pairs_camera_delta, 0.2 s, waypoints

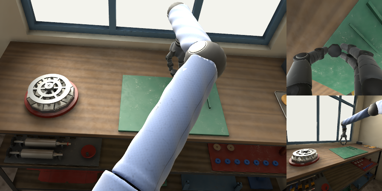R 166 -128 1340, -8 67 74, 58 64 -51, 34, tips 0 -29 176, 15 27 178, -15 28 178. Base. Camera 986, 7 -67 -74

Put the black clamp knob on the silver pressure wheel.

position x=-75 y=-36 z=-70 rotation rx=+1.0 ry=-11.1 rz=-12.7 grip=-15 thumb thumb_x=+0 thumb_y=+20 thumb_z=-6 index index_x=+0 index_y=-17 index_z=-5 middle middle_x=+0 middle_y=-14 middle_z=-4 | base forward=+0 left=+0 turn_left=+0.0
